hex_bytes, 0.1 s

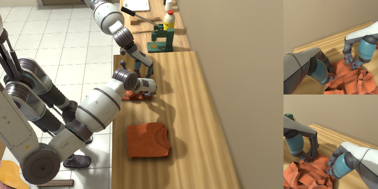R 11 886 688, -13 95 28, 99 9 14, 5, tips 22 45 153, 30 71 155, 6 71 154. L 5 886 787, -8 95 -30, -100 -9 0, 5, tips 22 -45 153, 30 -70 155, 6 -71 155. Base. Camera 922, 0 80 60, 100 0 0

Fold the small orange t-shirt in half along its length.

800803810800800800F45800800800800800800800800800802806811800800800F4B800800800800800800800800800800800800
